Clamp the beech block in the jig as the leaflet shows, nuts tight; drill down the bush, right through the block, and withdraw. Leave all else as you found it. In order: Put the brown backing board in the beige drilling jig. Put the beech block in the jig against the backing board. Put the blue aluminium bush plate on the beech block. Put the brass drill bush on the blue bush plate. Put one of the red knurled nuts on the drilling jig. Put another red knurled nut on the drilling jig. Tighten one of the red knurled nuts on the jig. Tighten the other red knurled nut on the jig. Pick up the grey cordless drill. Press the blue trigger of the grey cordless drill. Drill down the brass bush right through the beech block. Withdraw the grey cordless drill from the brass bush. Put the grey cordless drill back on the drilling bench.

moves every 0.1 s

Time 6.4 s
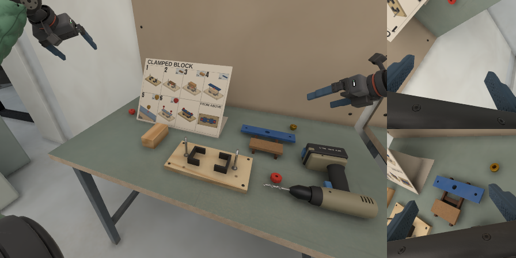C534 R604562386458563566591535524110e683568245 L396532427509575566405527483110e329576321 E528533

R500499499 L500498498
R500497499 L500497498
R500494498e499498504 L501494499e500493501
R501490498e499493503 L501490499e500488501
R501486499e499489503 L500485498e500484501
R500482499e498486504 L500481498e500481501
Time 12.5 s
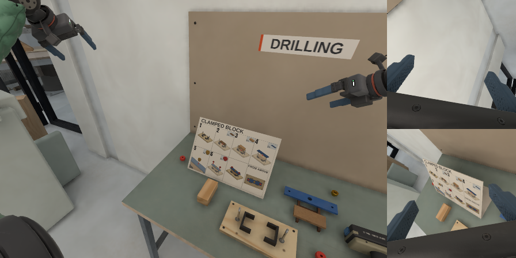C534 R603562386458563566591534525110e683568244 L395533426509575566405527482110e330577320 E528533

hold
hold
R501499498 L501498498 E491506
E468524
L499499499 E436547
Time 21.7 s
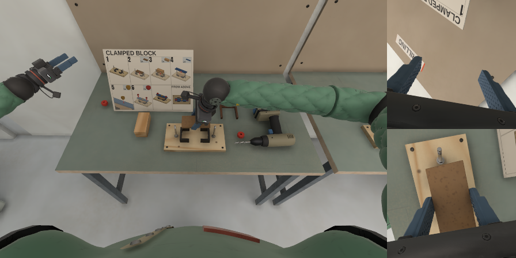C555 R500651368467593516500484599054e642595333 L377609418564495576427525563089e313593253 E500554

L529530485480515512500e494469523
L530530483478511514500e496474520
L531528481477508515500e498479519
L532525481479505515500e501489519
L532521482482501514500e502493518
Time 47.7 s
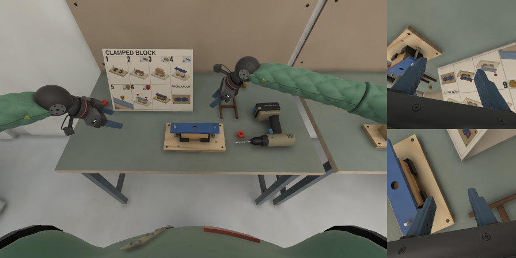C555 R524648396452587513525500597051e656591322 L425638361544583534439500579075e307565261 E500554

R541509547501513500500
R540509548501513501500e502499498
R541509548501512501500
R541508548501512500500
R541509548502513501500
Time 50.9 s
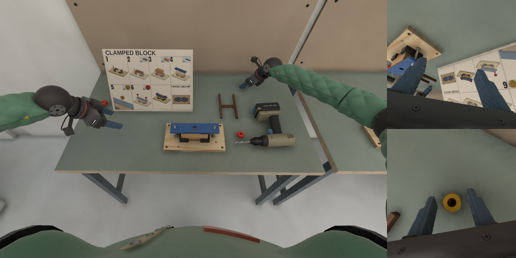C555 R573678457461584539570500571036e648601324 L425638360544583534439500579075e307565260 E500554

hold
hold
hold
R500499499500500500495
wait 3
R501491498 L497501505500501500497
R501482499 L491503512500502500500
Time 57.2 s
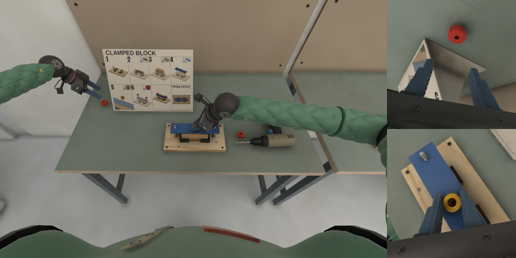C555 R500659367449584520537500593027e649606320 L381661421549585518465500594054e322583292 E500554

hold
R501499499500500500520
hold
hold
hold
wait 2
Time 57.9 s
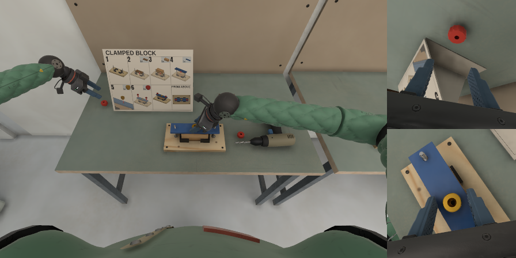C555 R500659367449584520537500593047e649606320 L381661421549585518465500594054e322583292 E500554

R501492499
R501485499500500500503
R501474499500499500500
R504467499501496498505
R518473499506484492500
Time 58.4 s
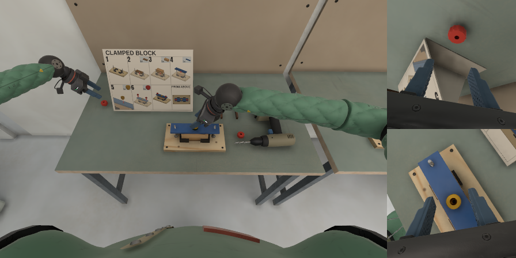C555 R502648368451585519532497595052e650602322 L381661421549585518465500594054e322583292 E500554

R533483500511471486500
R542499500513463483500e516462503 L501498499
R546509500514458482500e514464501
R547515500512456482500e512471499
R547516500510455482503
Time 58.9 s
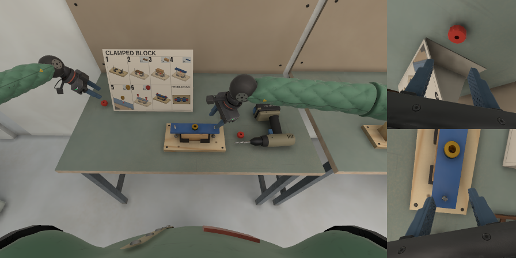C555 R524651368469594510458476587052e659583321 L381661421549585518465500594054e322583292 E500554

R547515500508455483500
R547515500506454483500
R546515500504455484500
R544514500502456486500
R539512500500462488500e502488501
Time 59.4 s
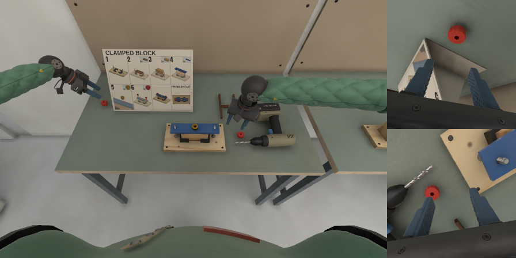C555 R548660369491600502404491525055e665574318 L381661421549585518465500594054e321583292 E500554

R531509500500469491500e500488503
R521505500500478493500e498494504
R515503500500485495500e498498503
R508501500500493498500e496500504
hold
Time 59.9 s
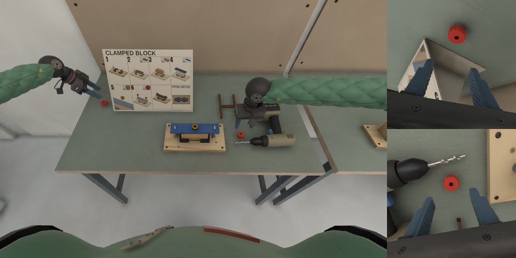C555 R556662369500600500400500495055e666570317 L381661421549585518465500594054e321583292 E500554

hold
hold
R500506499500500500500 L500505499
R501514499 L500513499
R501521499 L501521499
R501525499 L500524500
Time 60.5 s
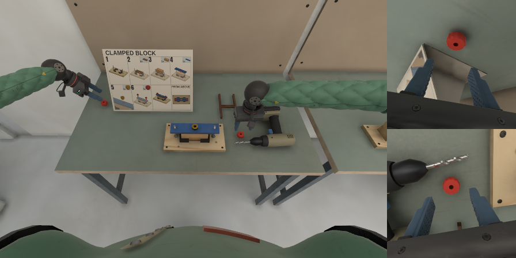C555 R556667369500600500400500495055e665572318 L381666421549585518465500594054e322585292 E500554

R501526499 L500524499
R500522499 L501521499
R501517499 L501516499
R501513499 L501513498
R501506498 L501506498
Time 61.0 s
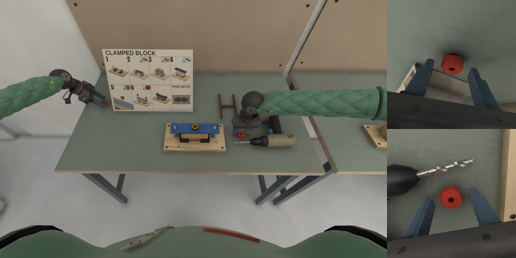C555 R556679369500600500400500495055e663578318 L381678421549585518465500594054e325590293 E500554

hold
R501499499
R500499499500500500470 L500498500500500500471
hold
R501499500 L501498499
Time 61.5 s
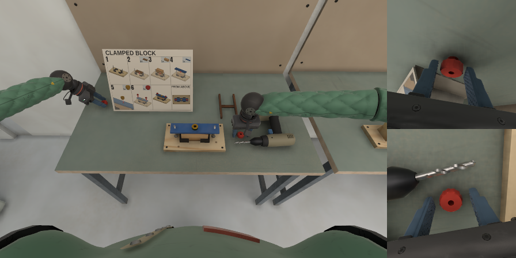C555 R556680369500600500400500495044e663578319 L381679421549585518465500594032e325591294 E500554

hold
hold
L501498499500500500493
R501499499500500500492 L501498499500500500504
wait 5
R500491499 L501489499
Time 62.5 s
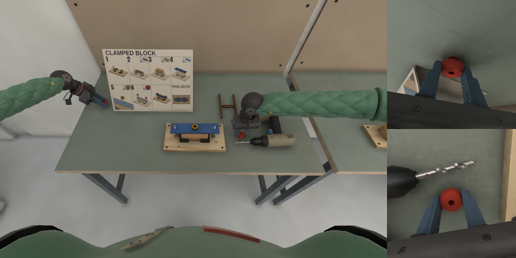C555 R556680369500600500400500495032e663578318 L381679421549585518465501594031e325590294 E500554

R500482499 L501479499
R501470499e502487502 L500467499
R501460498e503482502 L501458497
R496450499500501500500e501481504 L503450489
R487450498500502500500e496482510 L507450478
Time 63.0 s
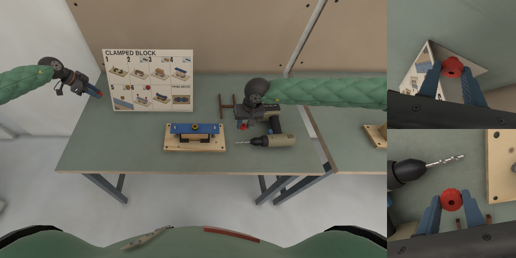C555 R555660369500600500400500496032e665571318 L381659418549585518465500594031e321583290 E500554

R470458497500504500500 L513461463
R453468496500505500500 L522474451
R444476495499506500500 L534485450
R444481496499507500500 L545488454
R458495497500506500500e464506531 L552490461e498496497
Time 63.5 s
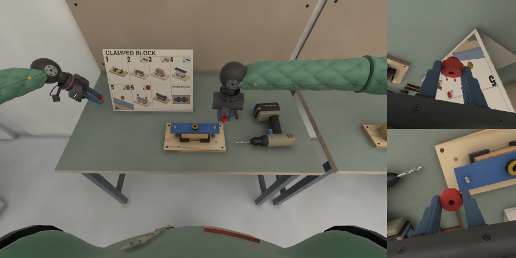C555 R530646368500600499400500507032e652568334 L398648395549585518465500594031e313574276 E500554

R471508497500504500500e473509521 L556491464e500499503
R486514497e482511512 L559491466
R496514498 L561491467
R501508499501500501500 L561492470
R501502499 L559493473
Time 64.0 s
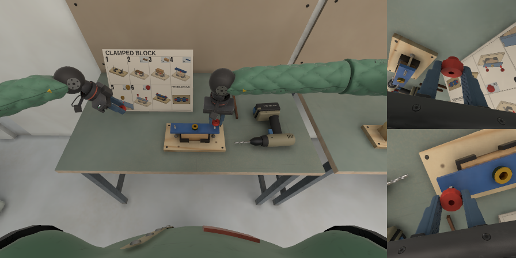C555 R524652367500600500400500509032e644572339 L428644378549585518465500594031e314575278 E500554

L562494475
L562494479
L565495483e524522541
L564496487
L566497490
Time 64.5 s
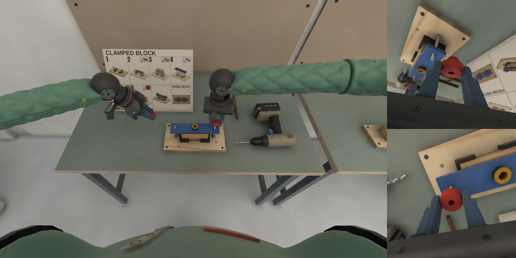C555 R524652367500600500400500509032e644572339 L462642369549585518465500594031e324585295 E500554

L563499493
L551507494
L536516495
L518519497e515515512
L506516498
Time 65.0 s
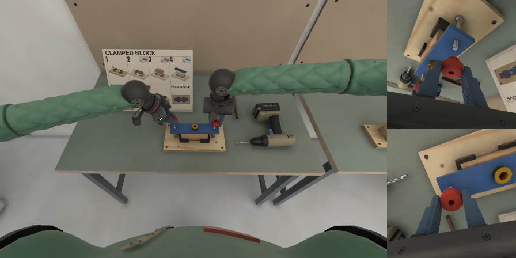C555 R523652367500600500400500509032e643572339 L481649367549585518465500594031e337597309 E500554

L500509499
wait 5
L500499499
hold
L500499499
hold
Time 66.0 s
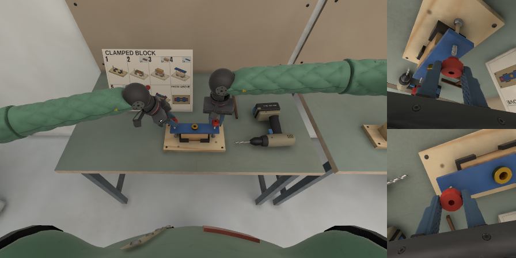C555 R523652367500600500400500509032e644572339 L480651368549585518465500594031e337598309 E500554

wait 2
R500500499 L500500499
L500501498
R500502498 L500503498
R501504498 L501504499
R501505499 L501504499
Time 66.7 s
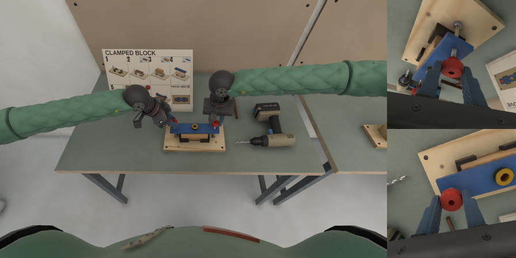C555 R523654367500600500400500509032e644573339 L480653368549585518465500594031e337599309 E500554

R501504499 L501504499
R500504499 L500504498
R500505499 L501505498
R500504499 L501505499
R501504499 L501504499
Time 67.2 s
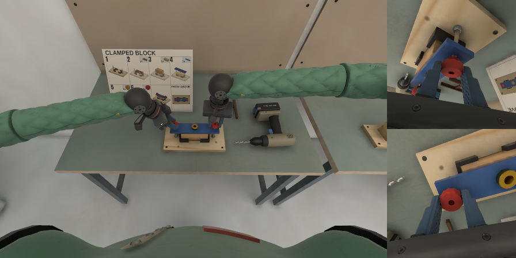C555 R523657367500600500400500509032e643575339 L480656367549585518465501594031e338600308 E500554

R501502499 L500502499
R500500499500500500500
hold
hold
L500501499491486501517
L500501499483472501500
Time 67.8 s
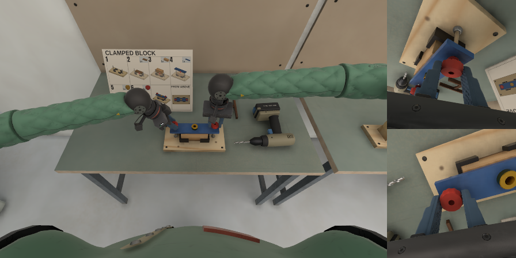C555 R523657367500600500400500509032e643575339 L480656368548586518458504591035e338601308 E500554

L501500499480465501500e514511510
L500499499480463502500
L500498499481463502500
L500499499482463502500
L500499499483462503500
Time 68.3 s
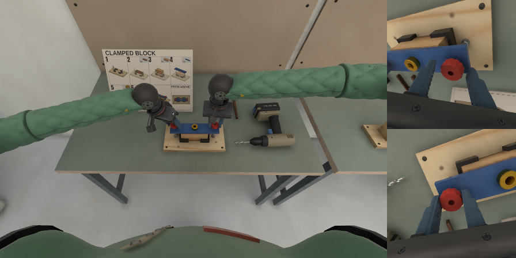C555 R523657367500600500400500509032e643575339 L480657368535593513413527540048e344608312 E500554

L500499499485462503500e516512510
L500499498486462504500
L500498499487462504500
L500499499488462504500
L500499499489460505500
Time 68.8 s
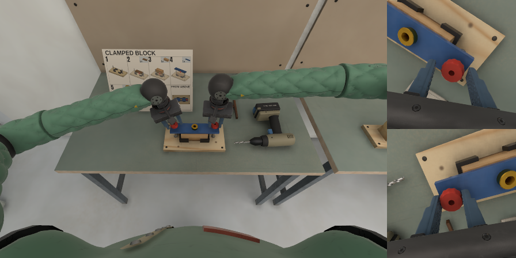C555 R523657367500600500400500509032e643575339 L480657367521597508408523467048e352614315 E500554

L499500498490461505500e518512508
L500499499491461505500
L499499499492460506500
L500499498494460507493
L499499499495460507500
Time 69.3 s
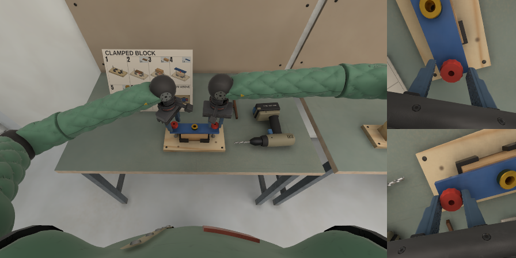C555 R523657367500600500400500509032e643575339 L479657367507600503454506411048e361622318 E500554

L500499499496463507500
L500499499498477505500
L500499499499491502500
hold
hold
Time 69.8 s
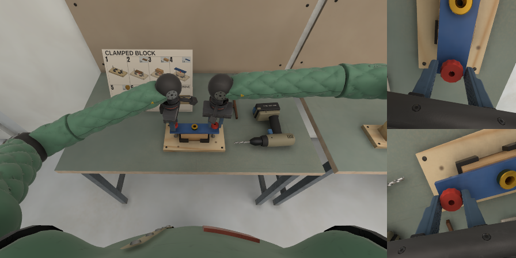C555 R523657367500600500400500509032e643575339 L479657367500600500488500401041e366626318 E500554

hold
hold
R500501499500515500500 L500499499500515500484
R500501499500531500500 L500499499500531500500
R500501499500544500500 L500498499500544500500e493478513
R500501499500553500500 L500498499500553500500
